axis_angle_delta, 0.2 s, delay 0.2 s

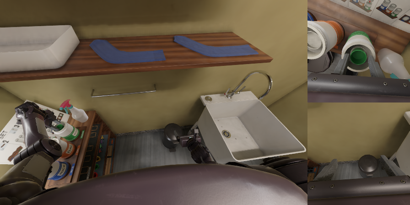R 362 -237 986, 78 0 -62, 0 -100 0, 104. L 506 618 985, 0 0 -100, 97 26 0, 46. Base. Head -7 53. Camera 129 -7 1649, 60 -7 -80, -12 -99 0

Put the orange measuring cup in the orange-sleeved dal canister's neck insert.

right position: 0.0 -0.1 0.0; rotation: -0.54 -0.84 -0.02 0.1
left position: -3.7 3.7 3.6; rotation: 0.05 0.03 -1.00 1.1; gripper: 6.2
base: 0.0 0.0 0.0
